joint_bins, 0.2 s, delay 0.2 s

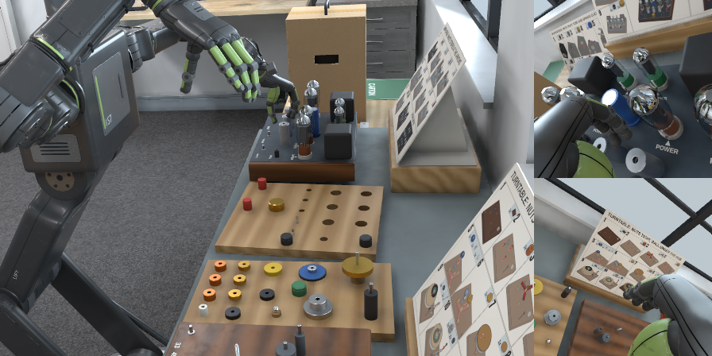R joints 130 65 -85 106 -93 104 -128, 422 -337 453, 0 0 -100, 97 -26 0, 96, tips 15 -12 123, 21 106 124, 4 106 125, -13 107 122, -28 104 102. L joints 96 79 -104 128 48 -85 97, 416 380 147, 1 0 -100, -73 -69 0, 40, tips 15 -19 124, 24 -74 125, 6 -74 125, -10 -40 66, -22 -39 59. Torso joints 440. Base. Camera 650 -1253 735, -16 89 -42, 99 14 -7

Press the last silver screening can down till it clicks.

128 128 128 128 128 128 128 255 128 128 128 128 128 128 128 128 128 128 128 128 128 128 128 128 128 128 128 128 128 128 72 128 126 128 128 130 128 128 130 128 128 128 128 128 128 128 128 128 128 128
